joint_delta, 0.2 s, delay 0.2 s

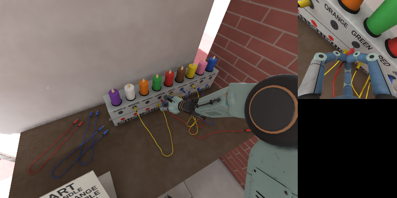R joints -26 35 110 -71 -33 122, 466 395 127, 26 74 -62, 95 -31 2, 0, tips 0 -9 134, 4 3 131, -8 6 134. Torso joints 270. Base. Head 30 51. Camera 39 248 714, 54 32 -78, 51 -86 0

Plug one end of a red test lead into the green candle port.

R492512457415521586501t500514490i487492489m517488484 B500500500
